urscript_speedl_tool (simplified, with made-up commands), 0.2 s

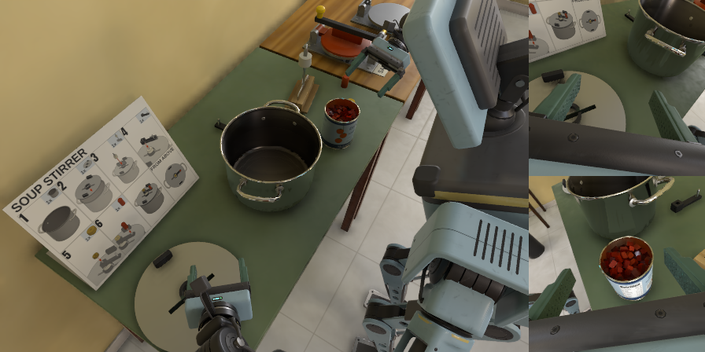R 286 714 860, -67 49 -56, -63 2 77, 110. L -92 722 303, -13 46 88, 99 -2 15, 85. Base. Camera 906, 0 80 59, 100 0 0

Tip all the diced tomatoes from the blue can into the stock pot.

right: speedl(in_tool([-0.176, 0.010, 0.100, -0.10, -0.27, -0.01]), a=5)
right: rq_move(0)
left: speedl(in_tool([-0.194, -0.131, 0.055, 0.26, -0.32, -0.12]), a=5)
left: rq_move(58)
set_base([0.000, 0.000, 0.00])
